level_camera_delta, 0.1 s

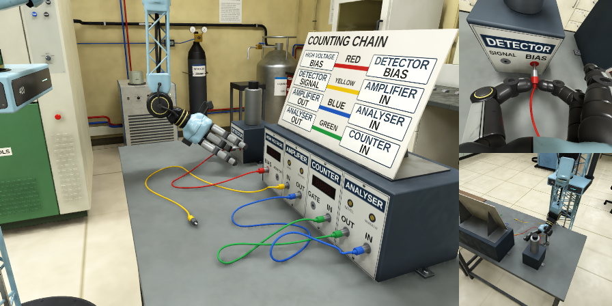R -4 365 1081, 79 59 16, 30 -15 -94, 8, tips 0 -18 158, 30 100 175, 0 14 160, -30 95 176. Camera 418, 0 33 94, 100 0 0

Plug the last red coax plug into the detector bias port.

R505501502500500500492t500514491i500499500m500478487r500500500
